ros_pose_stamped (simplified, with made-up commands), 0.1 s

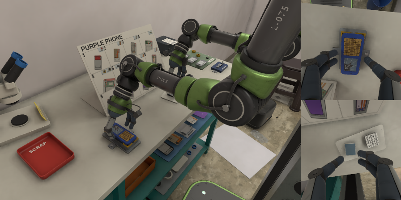R 435 -146 83, 0 0 -100, -19 -98 0, 33, tips 0 -26 145, 12 24 147, -12 24 147. L 458 215 46, 0 0 -100, 11 99 0, 64, tips 0 41 145, 12 -40 146, -12 -40 146. Base. Camera 83 646 612, 41 -69 -60, -84 -55 5
right_pose: {position: {x: 0.4350, y: -0.1457, z: 0.0826}, orientation: {x: -0.995, y: 0.097, z: 0.000, w: 0.001}}
right_gripper: {position: 0.0328}
right_thumb: {thumb_x: 0.0000, thumb_y: -0.0256, thumb_z: 0.1454}
right_index: {index_x: 0.0115, index_y: 0.0243, index_z: 0.1466}
right_middle: {middle_x: -0.0115, middle_y: 0.0243, middle_z: 0.1466}
left_pose: {position: {x: 0.4577, y: 0.2146, z: 0.0464}, orientation: {x: -0.055, y: -0.998, z: 0.002, w: 0.001}}
left_gripper: {position: 0.0639}
left_thumb: {thumb_x: 0.0000, thumb_y: 0.0409, thumb_z: 0.1452}
left_index: {index_x: 0.0115, index_y: -0.0401, index_z: 0.1464}
left_middle: {middle_x: -0.0115, middle_y: -0.0401, middle_z: 0.1464}
base: {forward: 0.0000, left: 0.0000, turn_left: 0.000}

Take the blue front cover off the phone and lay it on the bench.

right_pose: {position: {x: 0.4347, y: -0.1459, z: 0.0828}, orientation: {x: -0.995, y: 0.097, z: 0.000, w: 0.001}}
right_gripper: {position: 0.0332}
right_thumb: {thumb_x: 0.0000, thumb_y: -0.0258, thumb_z: 0.1455}
right_index: {index_x: 0.0115, index_y: 0.0246, index_z: 0.1469}
right_middle: {middle_x: -0.0115, middle_y: 0.0246, middle_z: 0.1469}
left_pose: {position: {x: 0.4576, y: 0.2148, z: 0.0378}, orientation: {x: -0.055, y: -0.998, z: 0.002, w: 0.001}}
left_gripper: {position: 0.0633}
left_thumb: {thumb_x: 0.0000, thumb_y: 0.0408, thumb_z: 0.1449}
left_index: {index_x: 0.0115, index_y: -0.0393, index_z: 0.1463}
left_middle: {middle_x: -0.0115, middle_y: -0.0393, middle_z: 0.1463}
